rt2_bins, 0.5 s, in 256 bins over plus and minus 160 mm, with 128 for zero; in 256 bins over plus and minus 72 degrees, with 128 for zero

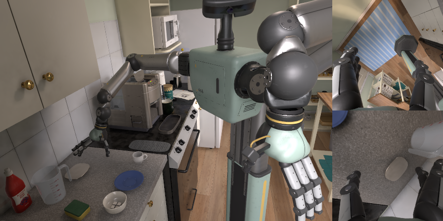R 590 -392 125, 41 3 -91, 91 4 41, 126, tips 0 -75 145, 23 101 130, 0 73 146, -23 103 129. L 318 466 441, 0 0 -100, 0 -100 0, 126, tips 0 76 145, 23 -74 147, 0 -74 147, -23 -74 147. Base. Camera 654 699 790, -38 -83 -41, -89 45 -9

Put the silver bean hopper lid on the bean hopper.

0 165 80 114 158 149 86 0 128 128 128 128 128 128 128 128 128 128 128 128 128 128 128 128 128 128 0 128 128 128 128 128 128 128 128 128 128 128 128 128 128 128
